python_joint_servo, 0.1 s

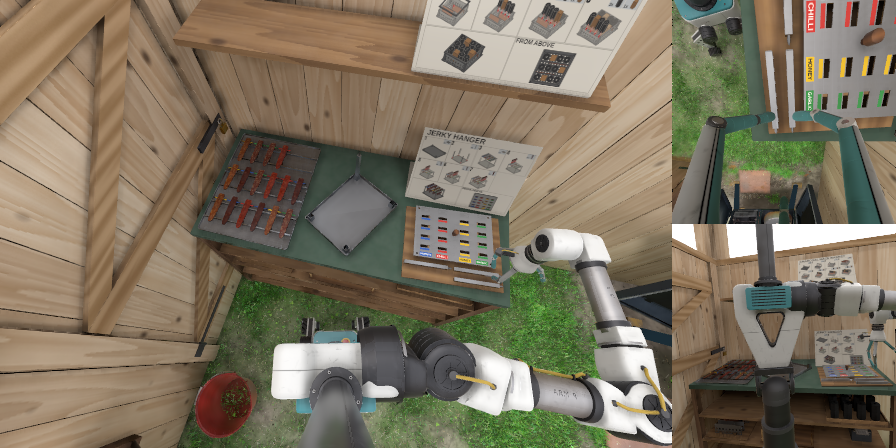R joints 109 109 -113 103 -97 85 -141, 291 -575 105, 1 0 -100, 72 -69 1, 108, tips 0 -22 199, 19 11 200, -119 69 177. Torso joints 444. Base. Camera 37 -14 1087, 42 0 -91, -1 -100 -1
arm.servo_j([1.895, 1.910, -1.974, 1.805, -1.699, 1.483, -2.460])
arm.gripper.move(0.108)
arm.move_thumb(0.000, -0.022, 0.199)
arm.move_index(0.019, 0.011, 0.200)
arm.move_middle(-0.119, 0.069, 0.177)
torso.move(0.444)
base.move(0.000, 0.000, 0.000)

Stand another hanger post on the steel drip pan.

arm.servo_j([1.880, 1.973, -2.014, 1.756, -1.727, 1.427, -2.603])
arm.gripper.move(0.109)
arm.move_thumb(0.000, -0.022, 0.200)
arm.move_index(0.019, 0.011, 0.201)
torso.move(0.443)
